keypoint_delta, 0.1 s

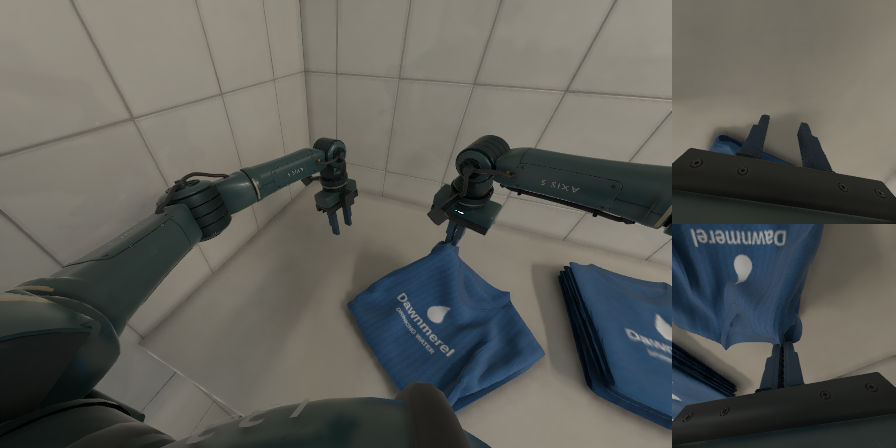R 265 375 396, 13 98 14, -72 0 69, 3. L 17 434 509, 15 99 -8, 68 -5 73, 40. Base. Head 18 40. Camera 1340, 0 64 77, 100 0 0

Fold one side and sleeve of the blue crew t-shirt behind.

R496495487496500503503500497 L500500500 B500500500 E500500
